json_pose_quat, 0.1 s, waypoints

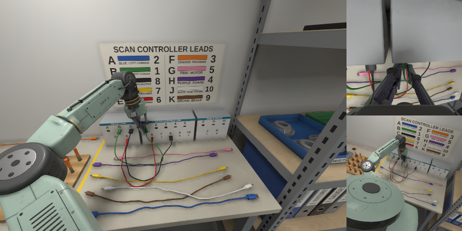R 794 64 111, 5 -23 -97, 2 -97 23, 14. Base. Camera 246 -10 490, 86 -10 -49, -11 -99 0
{"arm": {"position": [0.794, 0.064, 0.111], "rotation": [0.115, 0.993, 0.015, 0.024], "gripper": 0.014}, "base": [0.000, 0.000, 0.000]}

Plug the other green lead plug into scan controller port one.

{"arm": {"position": [0.793, 0.064, 0.110], "rotation": [0.121, 0.992, 0.018, 0.018], "gripper": 0.024}, "base": [-0.001, 0.000, 0.000]}
